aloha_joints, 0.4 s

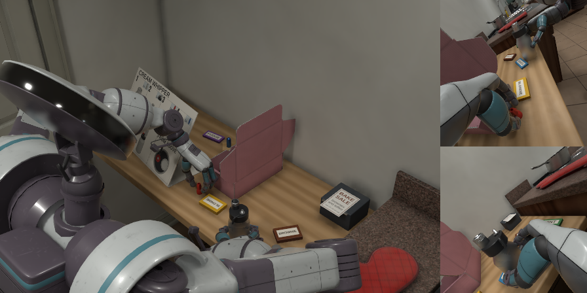R joints 79 15 -124 108 -12 -100 -162, 585 105 68, 73 56 -38, 61 -79 0, 59, tips 21 16 153, 29 96 155, 6 96 154. L joints 93 59 -113 79 134 -41 -80, 676 382 38, 1 1 -100, -31 95 0, 27, tips 21 -35 153, 33 -82 155, 9 -82 154. Torso joints 543. Base. Camera -280 -701 1299, 56 57 -60, 69 -72 -3
[1.618, 1.021, -1.968, 1.384, 2.341, -0.722, -1.392, 0.23, 0.021, -0.035, 0.153, 0.033, -0.082, 0.155, 0.009, -0.082, 0.154, 1.385, 0.259, -2.162, 1.890, -0.213, -1.745, -2.822, 0.50, 0.021, 0.016, 0.153, 0.029, 0.096, 0.155, 0.006, 0.096, 0.154, 0.543, 0.000, 0.000, 0.000]

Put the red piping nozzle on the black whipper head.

[1.619, 1.022, -1.969, 1.384, 2.341, -0.721, -1.392, 0.14, 0.021, -0.039, 0.153, 0.033, -0.077, 0.155, 0.009, -0.077, 0.154, 1.385, 0.260, -2.162, 1.890, -0.215, -1.746, -2.820, 0.38, 0.025, 0.050, 0.146, 0.029, 0.074, 0.151, 0.005, 0.085, 0.152, 0.543, 0.000, 0.000, 0.000]
